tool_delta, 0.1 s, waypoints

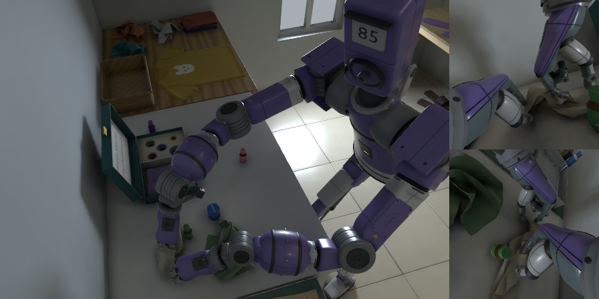R -212 933 535, -23 90 38, -8 37 -92, 17, tips 15 24 124, 15 69 125, 7 44 74, -10 41 66. L -183 949 426, -51 85 12, 81 42 42, 11, tips 15 -28 125, 15 -65 126, 6 -43 75, -10 -40 66. Base. Camera 971, -3 72 69, 100 5 0

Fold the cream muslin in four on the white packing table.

R499500500499500500492t500506500i500495500m500499499r500500500 L500500500500499501489t500491500i501509500m501500499r500500499 B500500500
